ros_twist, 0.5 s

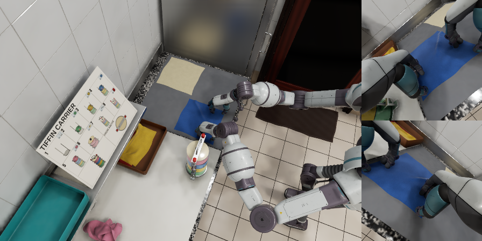R 787 -81 21, 0 1 -100, 99 16 0, 40, tips 21 28 154, 30 89 154, 6 88 155. L 790 107 21, -2 -1 -100, -98 18 2, 40, tips 21 -27 153, 30 -88 155, 6 -88 155. Base. Camera 629 892 1519, 20 -47 -86, -92 -39 0

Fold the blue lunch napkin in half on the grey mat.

right_twist: {linear: {x: -0.011, y: 0.000, z: 0.001}, angular: {x: 0.00, y: 0.00, z: 0.00}}
right_gripper: {position: 0.028}
right_thumb: {thumb_x: -0.002, thumb_y: 0.017, thumb_z: -0.002}
right_index: {index_x: 0.000, index_y: -0.013, index_z: 0.000}
right_middle: {middle_x: 0.000, middle_y: -0.005, middle_z: -0.002}
left_twist: {linear: {x: -0.010, y: 0.002, z: 0.002}, angular: {x: 0.00, y: 0.00, z: 0.00}}
left_gripper: {position: 0.026}
left_thumb: {thumb_x: -0.001, thumb_y: -0.016, thumb_z: 0.000}
left_index: {index_x: 0.000, index_y: 0.008, index_z: 0.000}
left_middle: {middle_x: 0.000, middle_y: 0.018, middle_z: -0.001}
cmd_vel: {linear: {x: 0.000, y: 0.000}, angular: {z: 0.000}}
